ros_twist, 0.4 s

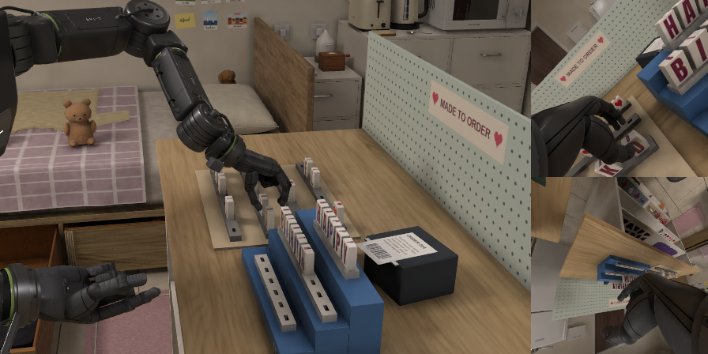R 453 -297 225, 94 22 25, 2 70 -71, 29, tips 12 11 104, 12 68 105, 5 37 62, -9 34 56, -18 33 50. L 539 277 72, 19 5 -98, -94 -27 -19, 31, tips 13 -17 104, 20 -61 105, 6 -60 106, -8 -33 56, -18 -33 49. Base. Camera 650 -930 627, -9 92 -38, 99 10 1

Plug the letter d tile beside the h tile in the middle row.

right_twist: {linear: {x: 0.000, y: 0.000, z: 0.000}, angular: {x: 0.00, y: 0.00, z: 0.00}}
right_gripper: {position: 0.029}
right_thumb: {thumb_x: 0.000, thumb_y: 0.000, thumb_z: 0.000}
right_index: {index_x: 0.000, index_y: 0.000, index_z: 0.000}
right_middle: {middle_x: 0.000, middle_y: 0.000, middle_z: 0.000}
right_ring: {ring_x: 0.000, ring_y: 0.000, ring_z: 0.000}
right_little: {little_x: 0.000, little_y: 0.000, little_z: 0.000}
left_twist: {linear: {x: -0.002, y: 0.001, z: -0.040}, angular: {x: 0.00, y: 0.00, z: 0.00}}
left_gripper: {position: 0.018}
left_thumb: {thumb_x: 0.000, thumb_y: -0.008, thumb_z: 0.000}
left_index: {index_x: 0.000, index_y: 0.008, index_z: 0.000}
left_middle: {middle_x: 0.000, middle_y: 0.016, middle_z: 0.000}
left_ring: {ring_x: 0.000, ring_y: 0.000, ring_z: 0.000}
left_little: {little_x: 0.000, little_y: 0.000, little_z: 0.000}
cmd_vel: {linear: {x: 0.000, y: 0.000}, angular: {z: 0.000}}
